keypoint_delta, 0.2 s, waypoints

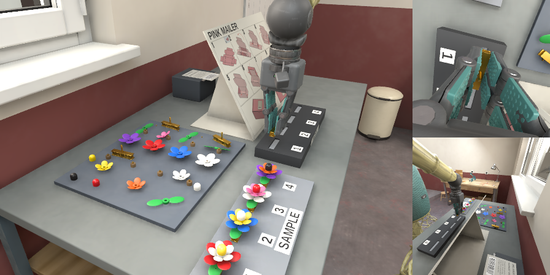R 162 318 658, 0 100 0, -86 0 50, 12. Base. Camera 404, 0 48 88, 100 -1 0

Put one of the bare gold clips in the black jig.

R503510501496500502503500496 B500500500
